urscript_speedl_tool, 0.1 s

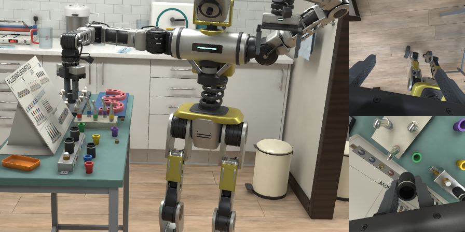R -375 479 1700, 0 100 0, 82 0 -57, 29. L 341 236 1457, 0 100 0, -96 0 27, 110. Base. Camera 626, 1 30 95, 100 -5 0

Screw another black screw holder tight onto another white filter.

speedl(in_tool([-0.162, 0.170, 0.058, 0.02, -0.02, -0.83]), a=5) # right
rq_move(254) # right
speedl(in_tool([0.000, 0.000, 0.000, 0.00, 0.00, 0.00]), a=5) # left
rq_move(0) # left
set_base([0.000, 0.000, 0.00])
